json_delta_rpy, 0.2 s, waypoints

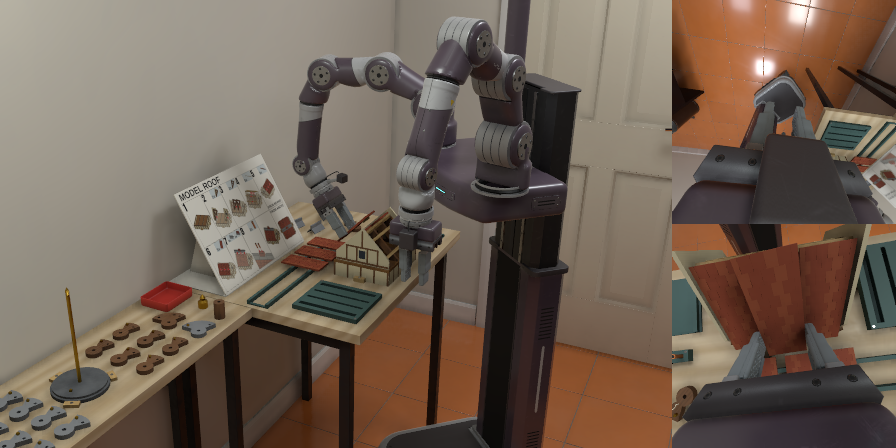R 263 -306 100, -41 44 -80, 69 72 4, 57. L 331 345 259, -3 -2 -100, 68 -73 -1, 28. Base. Camera 916 1660 948, -28 -88 -37, -95 30 0

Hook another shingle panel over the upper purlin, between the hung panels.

{"right": {"position": {"x": -2.0, "y": 0.2, "z": -1.0}, "rotation": {"roll": -0.6, "pitch": 0.9, "yaw": -1.5}, "grip": 0.50}, "left": {"position": {"x": 0.0, "y": 0.4, "z": -0.1}}}
